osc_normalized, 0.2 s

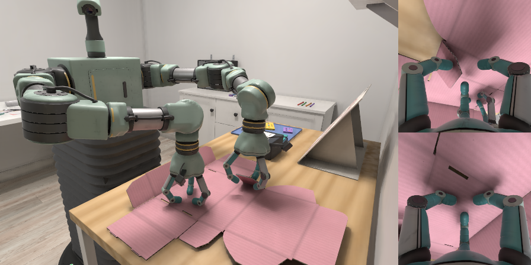R 516 -62 2, 0 0 -100, -100 -1 0, 35, tips 0 -25 133, 22 12 133, -23 13 133. L 637 60 45, 5 -10 -99, 86 -50 9, 52, tips 0 34 136, 28 -16 136, -30 -17 136. Base. Camera 879 -479 396, -58 74 -33, 79 62 1

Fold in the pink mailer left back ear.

[0.000, 0.000, 0.000, 0.000, 0.000, 0.000, 0.36, 0.000, 0.000, 0.000, 0.000, 0.000, 0.000, 0.000, 0.000, 0.000, -0.022, 0.158, -0.012, 0.017, 0.004, 0.023, 0.42, 0.000, -0.037, -0.011, -0.024, 0.017, -0.011, 0.033, 0.019, -0.011, 0.000, 0.000, 0.000]
